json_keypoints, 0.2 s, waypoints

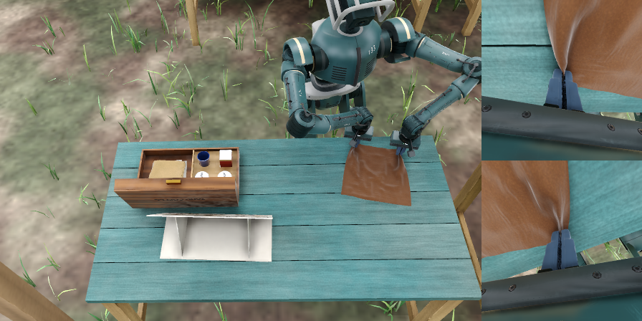R 285 -10 25, -10 5 -99, -47 -88 0, 2. L 375 154 23, -10 6 -99, -48 -88 0, 3. Base. Camera 1305 -706 1558, -57 11 -82, 24 97 -4
{"right": {"points": [296.7, -16.5, 144.1, 290.2, -0.1, 24.9, 279.7, -19.7, 24.9]}, "left": {"points": [387.3, 147.3, 142.0, 370.0, 144.0, 22.8, 380.8, 163.9, 22.8]}, "base": [0.0, 0.0, 0.000]}

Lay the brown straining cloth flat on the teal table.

{"right": {"points": [292.0, -21.5, 143.1, 294.3, 8.8, 23.7, 267.7, -40.8, 23.8]}, "left": {"points": [388.5, 153.7, 142.1, 363.9, 134.9, 22.9, 390.6, 183.8, 22.7]}, "base": [0.0, 0.2, 0.000]}
